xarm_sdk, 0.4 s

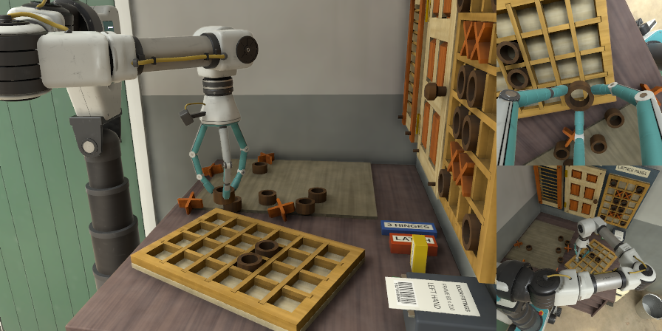R 410 -278 116, -1 1 -100, -36 93 1, 40, tips 0 -26 199, 23 13 199, -22 13 199. Base. Camera 600 -1120 458, -15 93 -32, 99 14 -4
arm.set_servo_cartesian([409.9, -278.2, 115.5, 179.5, -0.3, -158.7])
arm.set_gripper_position(193)
arm.move_thumb(0.0, -26.2, 198.8)
arm.move_index(23.2, 13.5, 198.9)
arm.move_middle(-22.3, 12.9, 199.0)
base.move(0.0, 0.0, 0.0)

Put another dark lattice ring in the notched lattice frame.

arm.set_servo_cartesian([429.6, -380.0, 97.2, 179.8, 0.1, -158.2])
arm.set_gripper_position(122)
arm.move_thumb(0.0, -16.9, 196.6)
arm.move_index(9.9, 6.6, 195.1)
arm.move_middle(-9.4, 5.8, 194.9)
base.move(0.0, -0.2, 0.0)
